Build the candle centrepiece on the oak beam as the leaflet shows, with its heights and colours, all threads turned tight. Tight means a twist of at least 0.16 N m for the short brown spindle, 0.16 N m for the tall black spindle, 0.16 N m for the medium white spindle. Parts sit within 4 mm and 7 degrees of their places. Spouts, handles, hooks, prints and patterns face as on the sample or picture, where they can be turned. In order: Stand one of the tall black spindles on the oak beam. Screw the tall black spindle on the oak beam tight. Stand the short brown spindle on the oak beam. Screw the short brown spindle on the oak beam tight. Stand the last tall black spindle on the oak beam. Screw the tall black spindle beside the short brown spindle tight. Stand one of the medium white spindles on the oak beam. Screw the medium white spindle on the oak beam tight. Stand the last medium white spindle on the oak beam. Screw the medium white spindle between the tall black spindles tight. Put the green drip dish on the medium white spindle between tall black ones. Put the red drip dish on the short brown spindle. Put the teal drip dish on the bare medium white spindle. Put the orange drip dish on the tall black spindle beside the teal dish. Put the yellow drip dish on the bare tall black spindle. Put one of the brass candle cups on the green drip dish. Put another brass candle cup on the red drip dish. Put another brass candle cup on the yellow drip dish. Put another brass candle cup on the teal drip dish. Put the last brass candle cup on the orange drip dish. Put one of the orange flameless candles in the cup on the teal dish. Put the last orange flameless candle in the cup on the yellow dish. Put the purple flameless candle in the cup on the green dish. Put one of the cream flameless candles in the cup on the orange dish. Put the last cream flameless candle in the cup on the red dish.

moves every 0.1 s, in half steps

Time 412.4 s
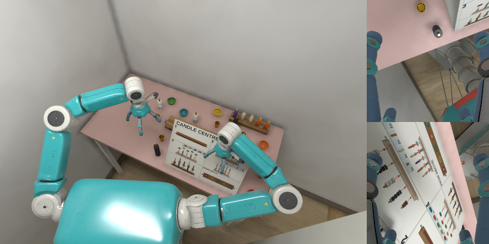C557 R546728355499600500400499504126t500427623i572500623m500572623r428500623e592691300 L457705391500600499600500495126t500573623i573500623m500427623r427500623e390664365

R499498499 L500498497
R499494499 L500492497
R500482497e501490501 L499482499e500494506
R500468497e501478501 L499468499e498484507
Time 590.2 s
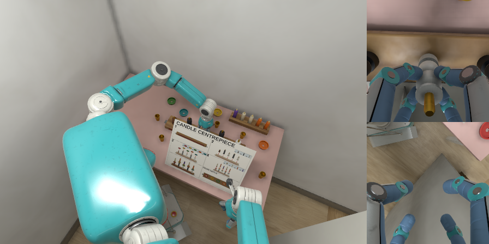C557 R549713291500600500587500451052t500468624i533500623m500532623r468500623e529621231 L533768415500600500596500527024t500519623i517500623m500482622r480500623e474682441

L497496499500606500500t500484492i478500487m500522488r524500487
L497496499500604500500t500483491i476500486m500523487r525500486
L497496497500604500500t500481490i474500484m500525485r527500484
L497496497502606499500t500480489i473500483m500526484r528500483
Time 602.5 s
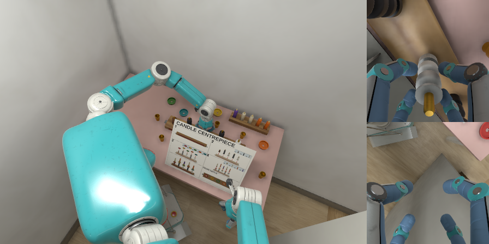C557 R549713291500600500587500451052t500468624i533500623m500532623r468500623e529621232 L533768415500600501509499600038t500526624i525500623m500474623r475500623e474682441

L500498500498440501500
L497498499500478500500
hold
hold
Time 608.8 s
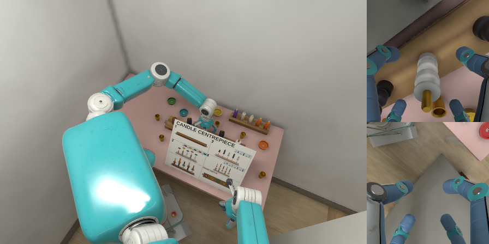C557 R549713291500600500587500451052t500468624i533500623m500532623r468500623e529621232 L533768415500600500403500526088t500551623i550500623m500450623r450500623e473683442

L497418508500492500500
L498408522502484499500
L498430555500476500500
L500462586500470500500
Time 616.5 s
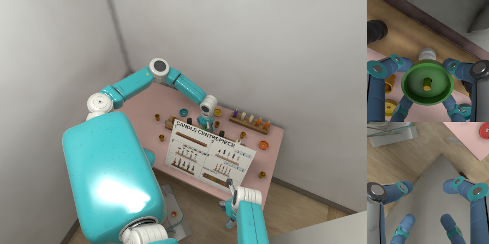C557 R549713291500600500587500451052t500468624i533500623m500532623r468500623e529621232 L533761415500600500435500424052t500532623i533500623m500467623r467500623e473679443

L500506500
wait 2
Lt500488496i483500495m500518495r517500495
Lt500496499i494500499m500506499r506500499
Lt500501500i501500500m500499500r499500500
Lt500502500i502500500m500498500r498500500
Lt500503500i503500500m500497500r497500500
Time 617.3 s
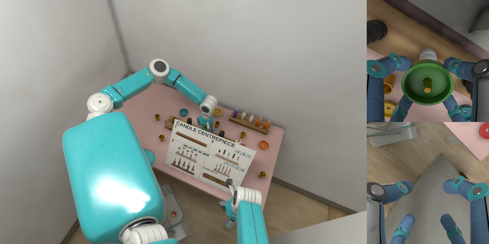C557 R549713291500600500587500451052t500468624i533500623m500532623r468500623e529621232 L534761415500600500435500424056t500534623i535500623m500464623r465500623e473679442

Lt500504500i504500500m500496500r496500500
Lt500511500i510500500m500490500r490500500
hold
hold
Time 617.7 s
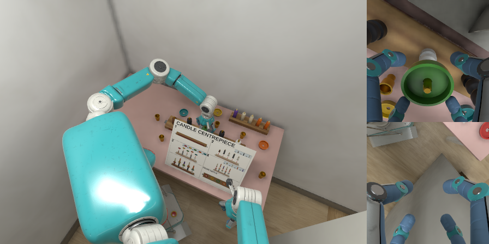C557 R549713291500600500587500451052t500468624i533500623m500532623r468500623e529621232 L533762415500600500435500424075t500544623i543500623m500456623r457500623e473679442

hold
Lm500499500
hold
L497494499
L497476499
L497456499
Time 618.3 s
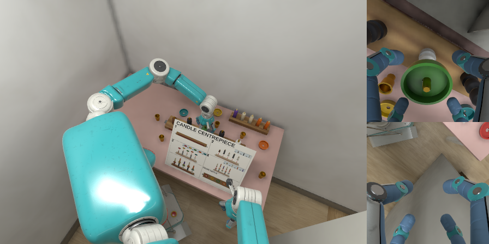C557 R549713291500600500587500451052t500468624i533500623m500532623r468500623e529621232 L533761415500600500435500424077t500545623i545500623m500455623r455500623e473678443

L498434501
L498420501
L499414498e490450506
L497416499e491452504
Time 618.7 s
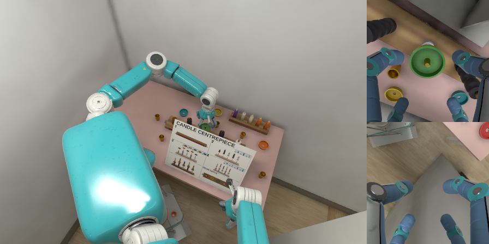C557 R549712291500600500587500451052t500468624i533500623m500532623r468500623e529620232 L533744415500600500435500424077t500545623i545500623m500455623r455500623e471669444

L497428499e494458500
L497448499
L499468498
hold
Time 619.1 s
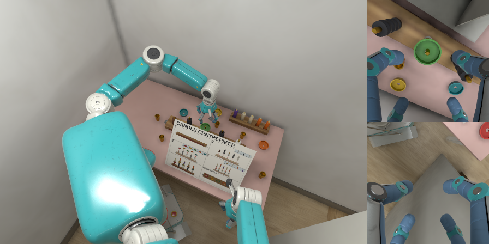C557 R549713291500600500587500451052t500468624i533500623m500532623r468500623e529620232 L533733414500600500435500424077t500545623i545500623m500455623r455500623e469663445

L498498501
hold
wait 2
E494500
E473500
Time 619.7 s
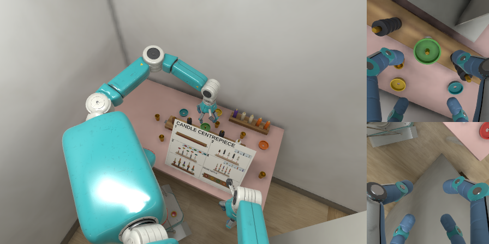C557 R549713291500600500587500451052t500468624i533500623m500532623r468500623e529620232 L533733415500600500435500424077t500545623i545500623m500455623r455500623e469663445

E442500
E409500
E380500
E361500
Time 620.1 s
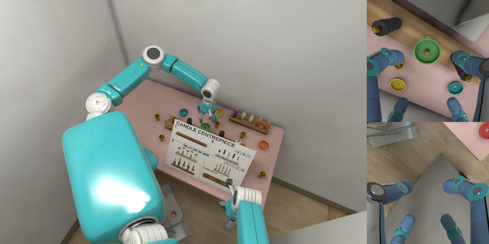C557 R549713291500600500587500451052t500468624i533500623m500532623r468500623e529620232 L533733415500600500435500424077t500545623i545500623m500455623r455500623e469663445

E352500
E355500
E370500
E395500
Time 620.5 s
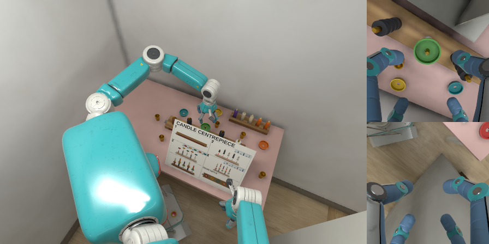C557 R549713291500600500587500451052t500468624i533500623m500532623r468500623e529620232 L533733415500600500435500424077t500545623i545500623m500455623r455500623e469663445

E430500
hold
hold
hold
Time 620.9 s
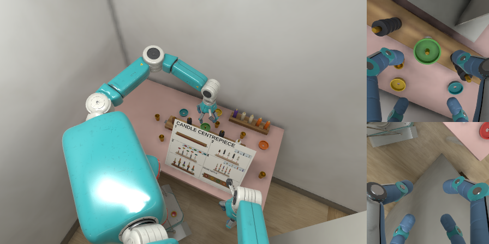C557 R549713291500600500587500451052t500468624i533500623m500532623r468500623e529620232 L533733415500600500435500424077t500545623i545500623m500455623r455500623e469663445

hold
hold
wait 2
R518488516500506500500t500492500i508500500m500508500r492500500e512510506
R538480532500512500500t500483500i516500500m500516500r484500500e528520516
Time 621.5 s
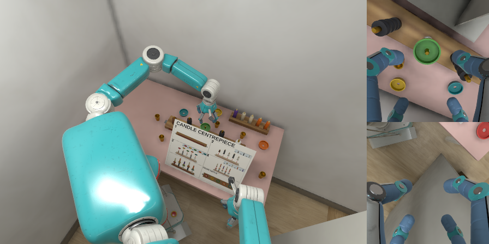C557 R552711293500600500585500448059t500464624i536500623m500536623r465500623e530621232 L533733415500600500435500424077t500545623i545500623m500455623r455500623e469663445

R556490545500518500500t500483500i517500500m500517500r483500500e542528532
R569508553500522500500e554538545
R566536551500522500500e558554547
R562560545500522500500e556558549
